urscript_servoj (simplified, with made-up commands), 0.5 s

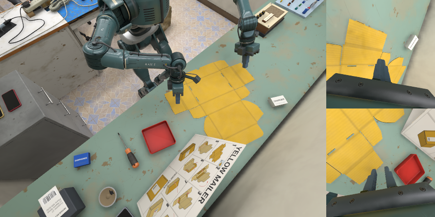R joints 106 43 -110 99 82 -78 9, 532 -238 905, 27 -16 -95, 69 -66 31, 23. L joints 88 37 -87 83 -110 67 -52, 635 180 906, 49 -10 -87, 85 -17 50, 0. Torso joints 315. Base. Camera 744 -514 1576, -30 26 -92, 67 74 -2
right: servoj([1.8555, 0.7578, -1.9150, 1.7306, 1.4255, -1.3673, 0.1627])
right: rq_move(202)
left: servoj([1.5319, 0.6516, -1.5220, 1.4480, -1.9151, 1.1638, -0.9142])
left: rq_move(255)
set_torso([0.315])
set_base([0.000, 0.000, 0.0000])

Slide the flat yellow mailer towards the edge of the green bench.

right: servoj([1.7886, 0.7293, -1.9819, 1.6454, 1.2675, -1.1733, -0.1491])
right: rq_move(255)
left: servoj([1.4753, 0.4049, -1.4963, 0.9643, -1.7997, 1.0771, -1.2567])
left: rq_move(254)
set_torso([0.313])
